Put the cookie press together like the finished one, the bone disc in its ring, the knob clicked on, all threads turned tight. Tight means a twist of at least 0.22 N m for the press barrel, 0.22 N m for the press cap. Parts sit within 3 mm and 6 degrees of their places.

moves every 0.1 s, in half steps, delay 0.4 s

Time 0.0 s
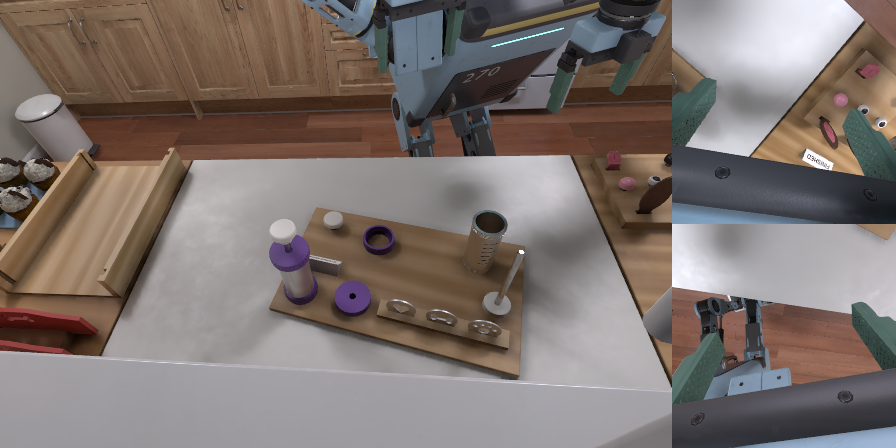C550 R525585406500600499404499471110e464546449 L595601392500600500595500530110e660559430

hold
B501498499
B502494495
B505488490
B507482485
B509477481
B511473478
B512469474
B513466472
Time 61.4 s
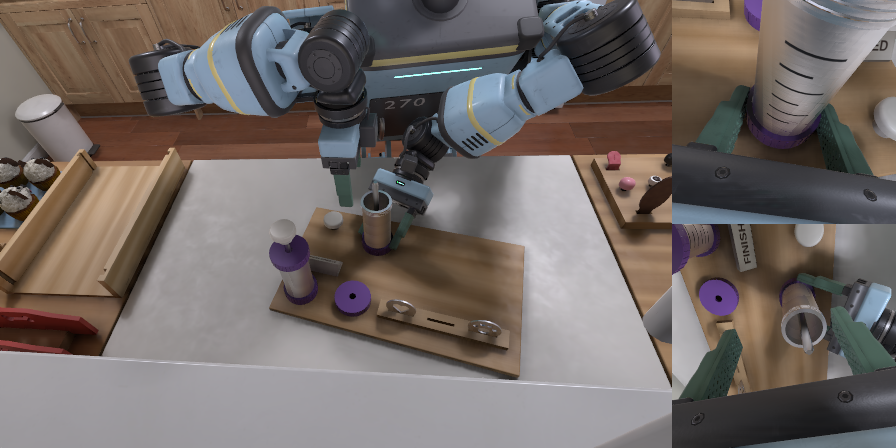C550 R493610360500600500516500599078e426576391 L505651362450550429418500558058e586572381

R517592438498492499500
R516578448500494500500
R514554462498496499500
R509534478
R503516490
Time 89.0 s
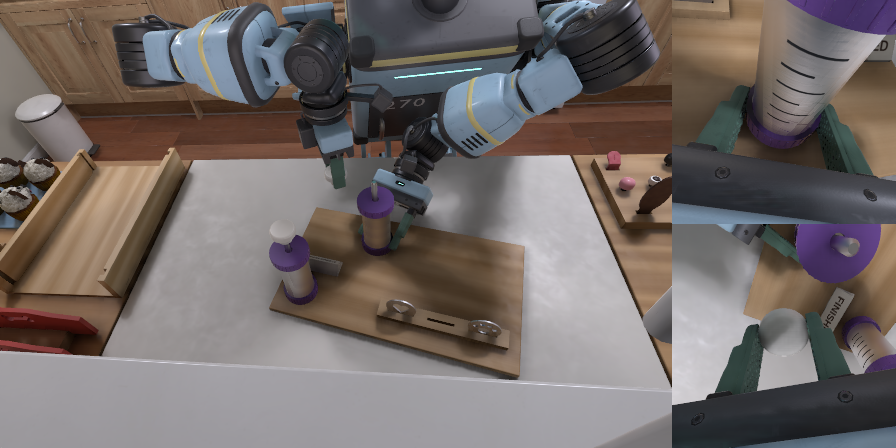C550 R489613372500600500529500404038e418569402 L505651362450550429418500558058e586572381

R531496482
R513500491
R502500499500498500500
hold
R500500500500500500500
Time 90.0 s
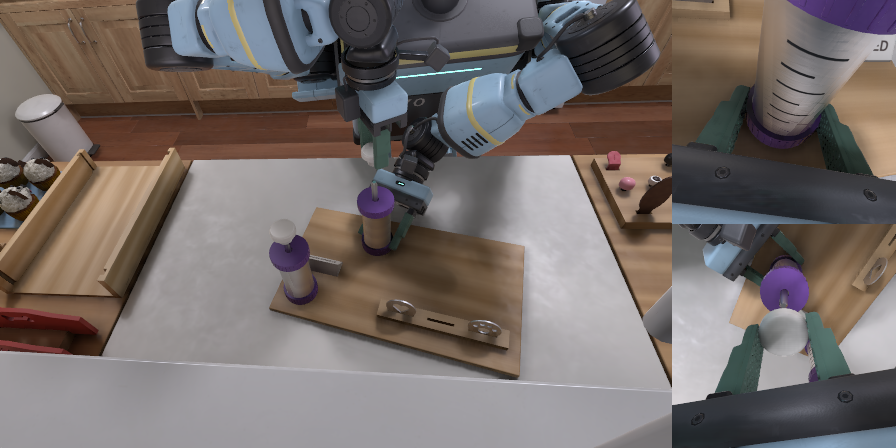C550 R505597363500600500537500407038e435560393 L505651362450550429418500558058e586572381

R498534499
R498524499
R499518502
R499516502
R500512500
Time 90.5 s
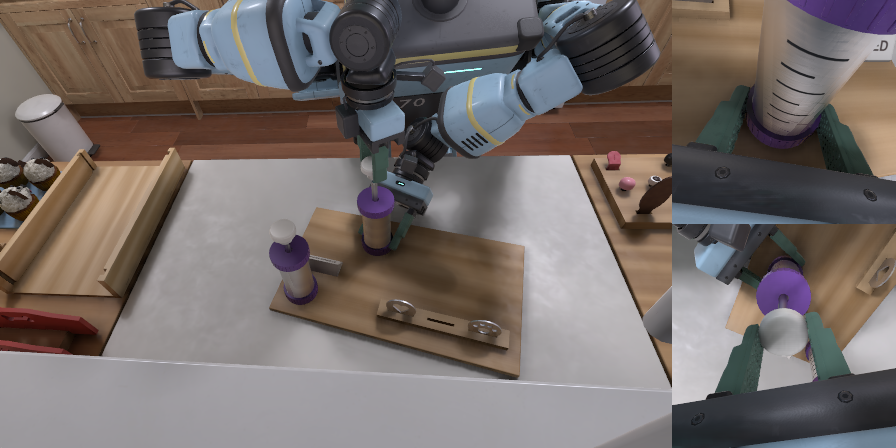C550 R504605363500600500537500407038e433563392 L505651362450550429418500558058e586572381

hold
hold
R498504499e501494502
R498496499
R500482500
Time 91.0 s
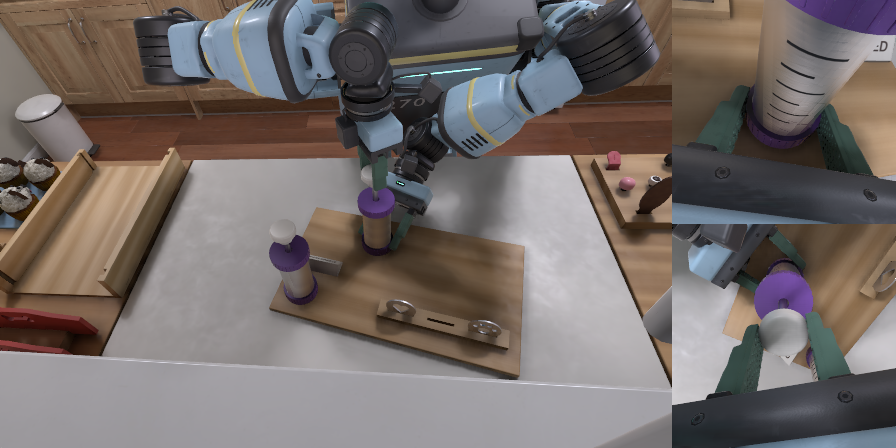C550 R504609363501600500537499407038e432565392 L505651362450550429418499557058e586572381

R502468501
R504460501
R504458501
R504466501
R502476501499500502500
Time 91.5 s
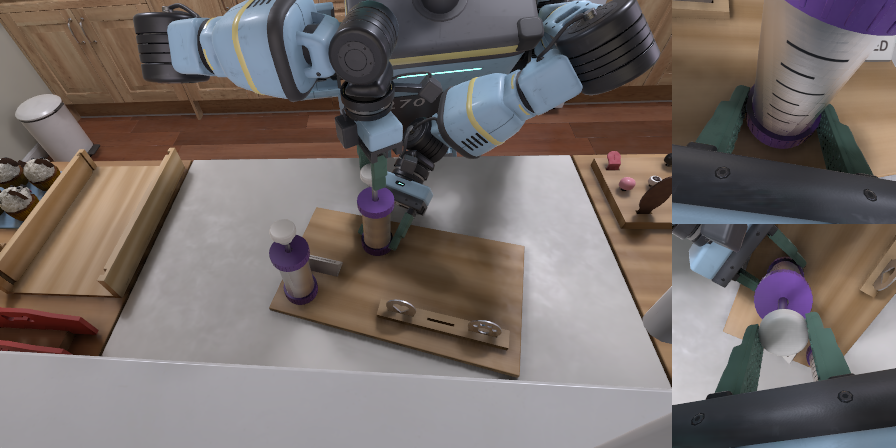C550 R504607363500600500537500407038e433564392 L505651362450550429418500558058e586572381

hold
R500496500
hold
hold
R500516500
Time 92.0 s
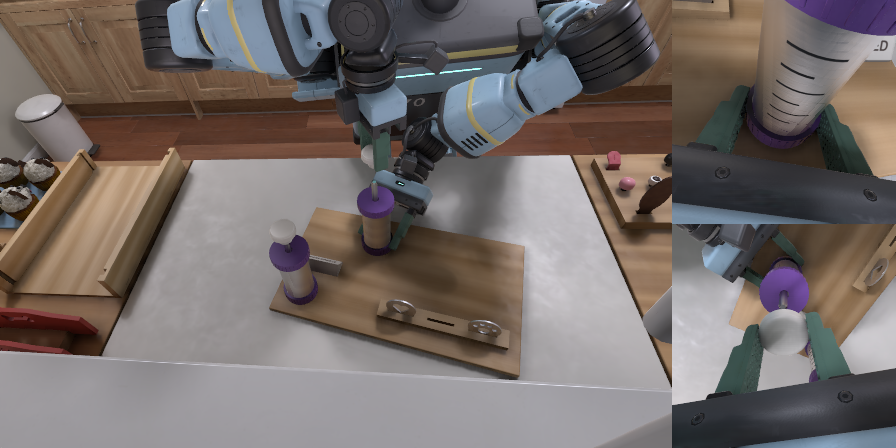C550 R505598363500600500537500407038e435560393 L505651362450550429418500558058e586572381

R498532501
R496540501501500498500
R498542501
R499534502
R499524502
R499518502
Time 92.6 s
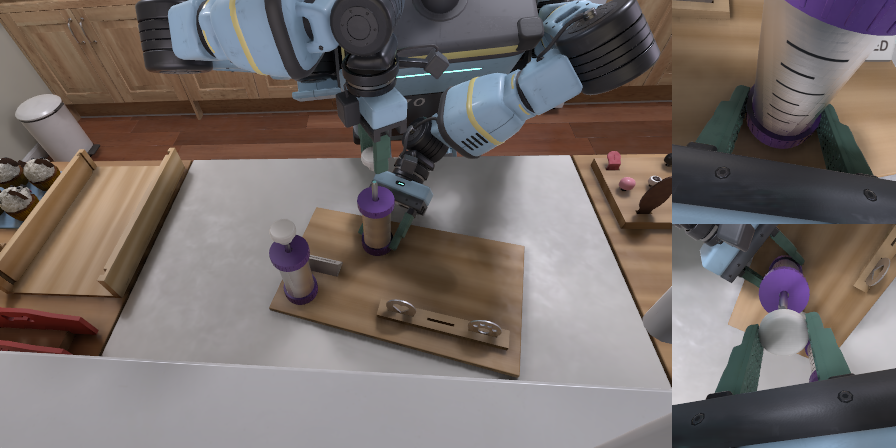C550 R505601363499600500537500407038e435561393 L505651362450550429418500558058e586572381

R500514500
R500508500
hold
hold
R500500500
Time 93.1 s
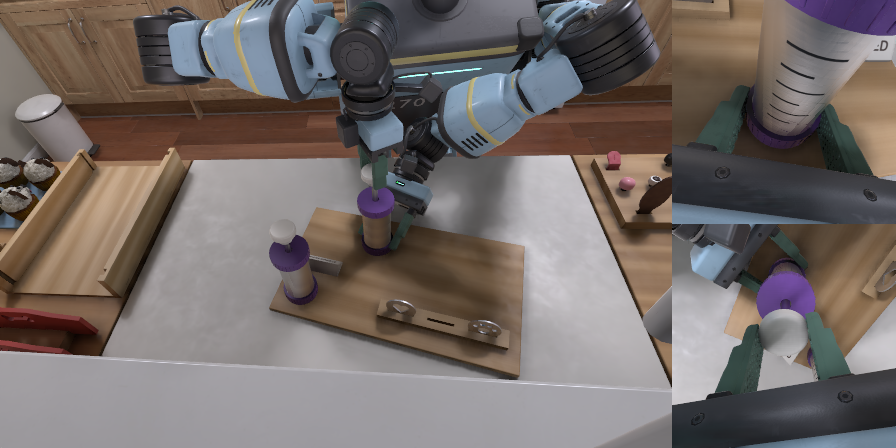C550 R504609364500600500537500407038e432565392 L505651362450550429418500558058e586572381

hold
R500506500
R500514500
R500518500
R500520500e498502501
R499526502
R498530501
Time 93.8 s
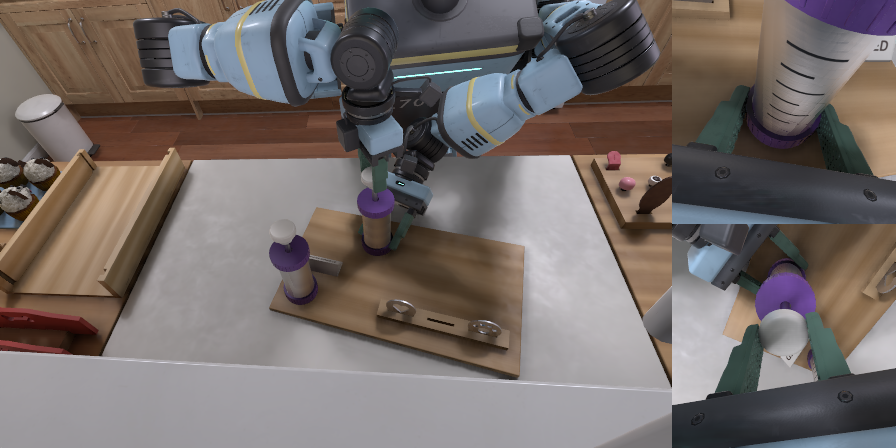C550 R504611364500600500537500407038e432566392 L505651362450550429418500558058e586572381

R498532501
hold
hold
R498516499
R500502500502500501532 L500498500499500498516
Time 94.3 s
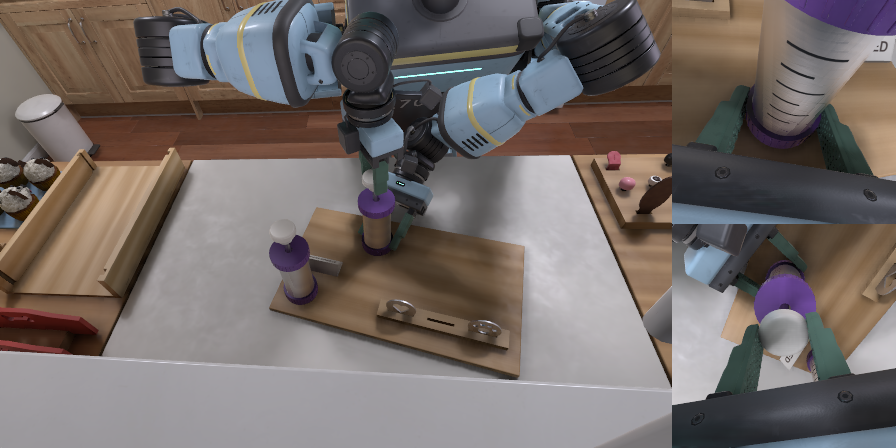C550 R504612364501600499537499407038e432565392 L505651362450550429418499557058e586573381

R499498502
hold
hold
R501496498 L502500501
R501484498 L508494509
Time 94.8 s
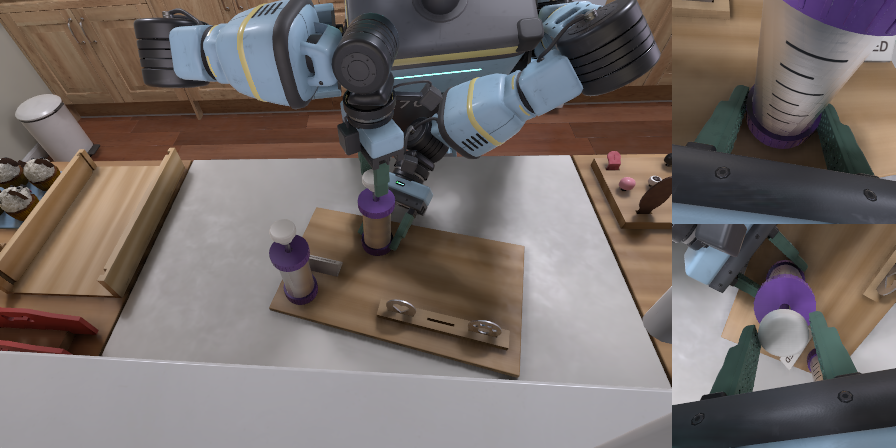C550 R504612364501600500537500407050e432566392 L505651362450550429418500557067e586572381

R500466500 L516486522
R494446506 L526478531
R485436514 L534472533
R463442533 L550466530
R443452552 L568466523
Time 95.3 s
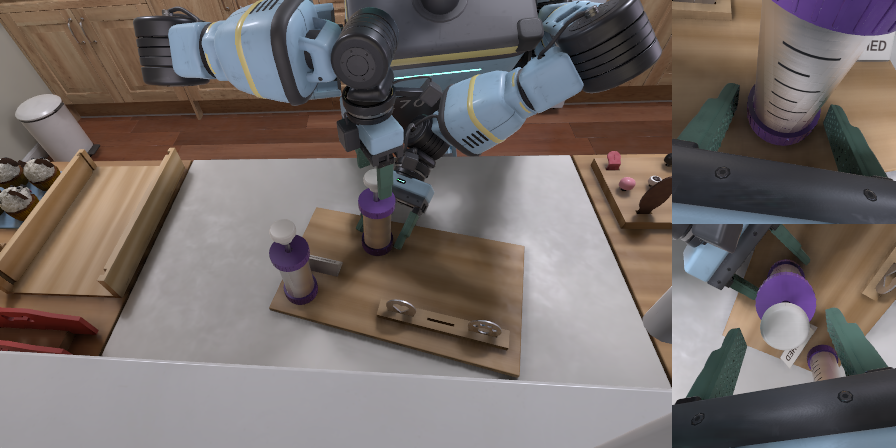C550 R504609364501600500537500407070e432565392 L506650363451550429418500557074e586571381

R436462558 L574464516e590490500
R442470553e454514536 L574466512e598498501
R459480538e468516522 L556478507e579504503
R474488523 L534488504e555514498
R488496511 L515494500e530514497
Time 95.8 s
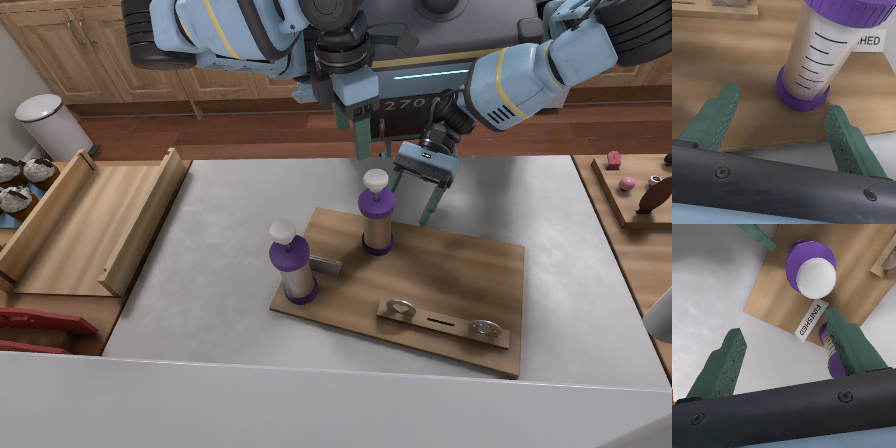C550 R495594372501600500537499407070e427561399 L520641371450550429418500557074e596564383

L502498499500500500500
R500500500
hold
L500500500
hold
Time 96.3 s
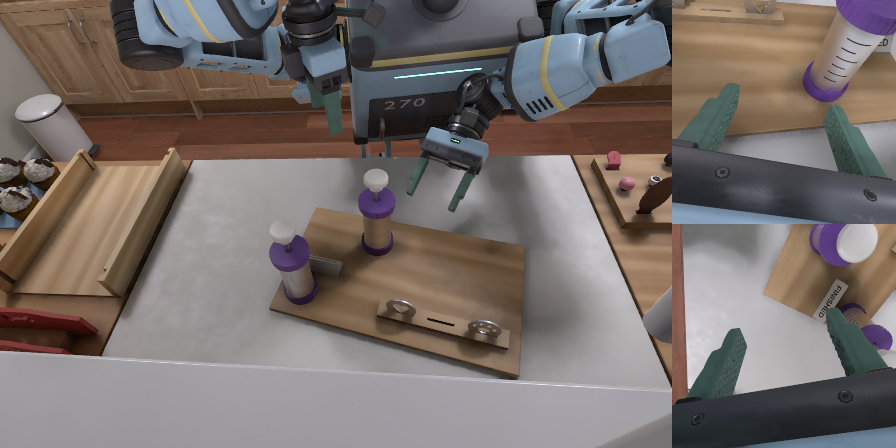C550 R487590380501600500537499407070e419563406 L531637372450550429418500557074e615566383

hold
hold
hold
hold
hold
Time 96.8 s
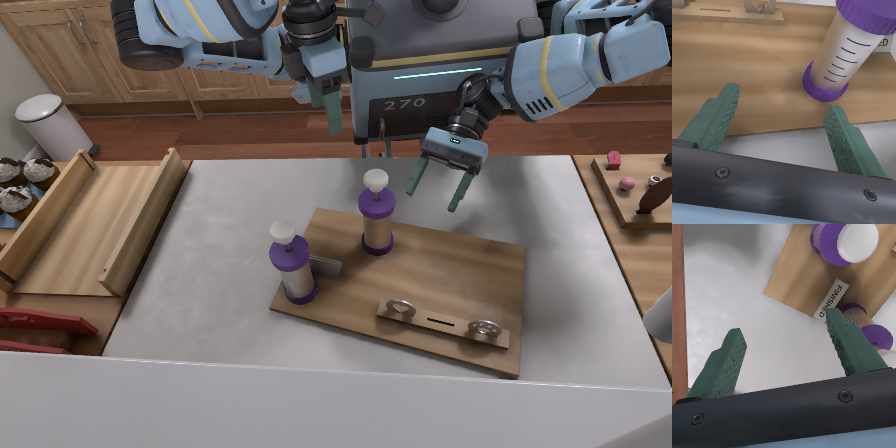C550 R487590380501600500537500407070e419563406 L530637373450550429418500558074e615566383

hold
hold
hold
hold
hold
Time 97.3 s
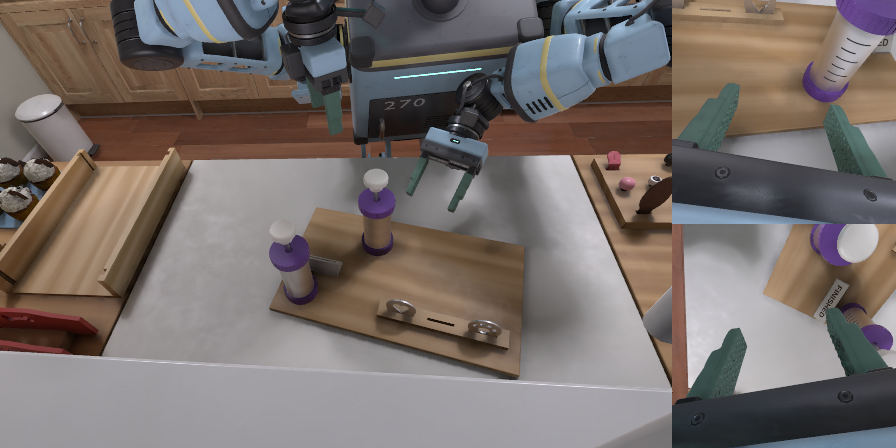C550 R487590380501600500537500407070e419563406 L530637372450550429418500558074e615566383

done
